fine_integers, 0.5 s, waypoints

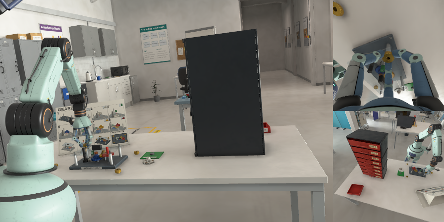R 395 350 93, 0 0 -100, 90 -44 0, 21, tips 0 -19 146, 16 9 146, -16 9 146. Base. Camera -524 -1008 472, 75 64 -16, 63 -77 -12
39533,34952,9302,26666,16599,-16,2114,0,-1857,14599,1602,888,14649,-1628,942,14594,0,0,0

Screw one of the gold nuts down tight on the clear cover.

39459,34890,9282,31399,-1009,-10,648,0,-863,14100,193,83,13942,-534,-165,13894,-12,-6,2
